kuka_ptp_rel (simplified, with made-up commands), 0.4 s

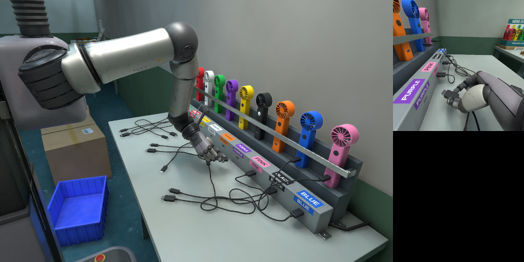R joints 108 6 28 103 79 84 46, 484 -179 852, 66 -32 -68, -43 -90 1, 6, tips 14 26 105, 13 52 105, 6 38 53, -9 36 47. Torso joints 777. Base. Camera 80 -724 1269, 45 78 -43, 87 -49 1

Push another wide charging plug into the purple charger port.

PTP_REL {A1 1.29, A2 0.80, A3 -5.62, A4 3.75, A5 -14.88, A6 -7.13, A7 -1.10}
GRIP(0.0)
SET_thumb({thumb_x -0.4, thumb_y 0.7, thumb_z -0.5})
SET_index({index_x -0.1, index_y 0.4, index_z -0.3})
SET_ring({ring_x 0.0, ring_y 1.0, ring_z 0.1})
